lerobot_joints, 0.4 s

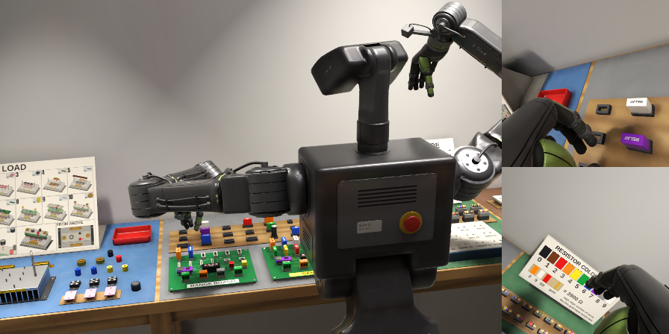R joints 132 58 -81 100 -85 102 -138, 424 -283 469, 0 0 -100, 100 0 0, 96, tips 15 -12 123, 21 106 124, 4 106 125, -13 107 122, -28 104 102. L joints 72 57 -82 93 41 -76 83, 558 382 64, 1 2 -100, -76 -65 -2, 18, tips 15 -31 124, 24 -63 126, 6 -63 125, -10 -40 64, -22 -39 59. Torso joints 449. Base. Camera -997 371 753, 94 -11 -31, -13 -99 -5
{"right_j1.pos": 131.7, "right_j2.pos": 57.9, "right_j3.pos": -81.0, "right_j4.pos": 99.6, "right_j5.pos": -85.2, "right_j6.pos": 102.2, "right_j7.pos": -137.5, "right_grip.pos": 100, "right_thumb_x.pos": 15.0, "right_thumb_y.pos": -12.0, "right_thumb_z.pos": 123.1, "right_index_x.pos": 21.1, "right_index_y.pos": 105.6, "right_index_z.pos": 124.2, "right_middle_x.pos": 4.0, "right_middle_y.pos": 106.3, "right_middle_z.pos": 125.3, "right_ring_x.pos": -12.5, "right_ring_y.pos": 106.7, "right_ring_z.pos": 121.6, "right_little_x.pos": -28.1, "right_little_y.pos": 104.4, "right_little_z.pos": 102.2, "left_j1.pos": 71.5, "left_j2.pos": 57.4, "left_j3.pos": -81.9, "left_j4.pos": 93.3, "left_j5.pos": 41.4, "left_j6.pos": -76.4, "left_j7.pos": 82.9, "left_grip.pos": 18, "left_thumb_x.pos": 15.0, "left_thumb_y.pos": -30.6, "left_thumb_z.pos": 123.9, "left_index_x.pos": 23.8, "left_index_y.pos": -63.4, "left_index_z.pos": 125.6, "left_middle_x.pos": 5.8, "left_middle_y.pos": -63.1, "left_middle_z.pos": 125.3, "left_ring_x.pos": -9.6, "left_ring_y.pos": -39.9, "left_ring_z.pos": 64.3, "left_little_x.pos": -21.5, "left_little_y.pos": -39.2, "left_little_z.pos": 58.9, "t1.pos": 449.3, "forward.pos": 0.0, "left.pos": 0.0, "turn_left.pos": 0.0}

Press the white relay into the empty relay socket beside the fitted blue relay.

{"right_j1.pos": 131.7, "right_j2.pos": 57.9, "right_j3.pos": -81.0, "right_j4.pos": 99.6, "right_j5.pos": -85.1, "right_j6.pos": 102.2, "right_j7.pos": -137.5, "right_grip.pos": 100, "right_thumb_x.pos": 14.9, "right_thumb_y.pos": -12.0, "right_thumb_z.pos": 123.1, "right_index_x.pos": 21.1, "right_index_y.pos": 105.6, "right_index_z.pos": 124.3, "right_middle_x.pos": 3.9, "right_middle_y.pos": 106.3, "right_middle_z.pos": 125.3, "right_ring_x.pos": -12.6, "right_ring_y.pos": 106.7, "right_ring_z.pos": 121.6, "right_little_x.pos": -28.2, "right_little_y.pos": 104.3, "right_little_z.pos": 102.2, "left_j1.pos": 73.2, "left_j2.pos": 52.8, "left_j3.pos": -81.9, "left_j4.pos": 79.0, "left_j5.pos": 53.5, "left_j6.pos": -52.8, "left_j7.pos": 46.5, "left_grip.pos": 18, "left_thumb_x.pos": 15.2, "left_thumb_y.pos": -31.2, "left_thumb_z.pos": 123.9, "left_index_x.pos": 24.2, "left_index_y.pos": -63.1, "left_index_z.pos": 125.3, "left_middle_x.pos": 5.8, "left_middle_y.pos": -63.2, "left_middle_z.pos": 125.3, "left_ring_x.pos": -9.6, "left_ring_y.pos": -39.9, "left_ring_z.pos": 65.6, "left_little_x.pos": -21.4, "left_little_y.pos": -39.2, "left_little_z.pos": 59.5, "t1.pos": 449.0, "forward.pos": 0.0, "left.pos": -0.1, "turn_left.pos": 0.0}
